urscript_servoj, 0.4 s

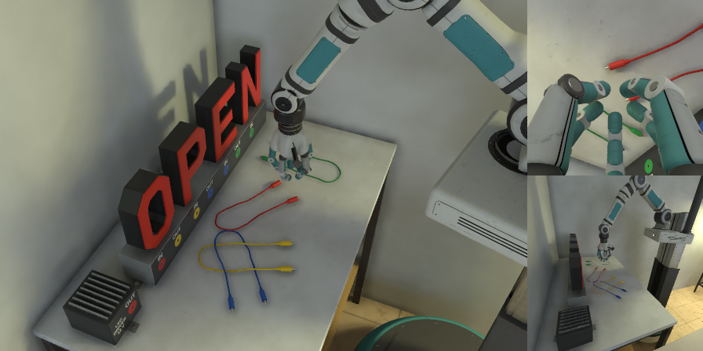R joints -13 48 103 -5 32 26, 560 101 110, -4 -6 -100, 99 -15 -3, 28, tips 0 -22 147, 21 -7 146, 13 18 146, -13 18 146, -21 -7 147. Torso joints 883. Base. Camera -34 977 1117, 44 -56 -70, -78 -62 0
servoj([-0.2214, 0.8405, 1.7901, -0.0912, 0.5634, 0.4514])
rq_move(209)
set_thumb([0.000, -0.022, 0.147])
set_index([0.021, -0.007, 0.146])
set_middle([0.013, 0.018, 0.146])
set_ring([-0.013, 0.018, 0.146])
set_little([-0.021, -0.007, 0.147])
set_torso([0.883])
set_base([0.000, 0.000, 0.0000])

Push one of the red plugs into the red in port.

servoj([-0.2391, 0.8781, 1.7658, -0.1124, 0.5447, 0.4680])
set_index([0.021, -0.007, 0.147])
set_little([-0.022, -0.007, 0.147])
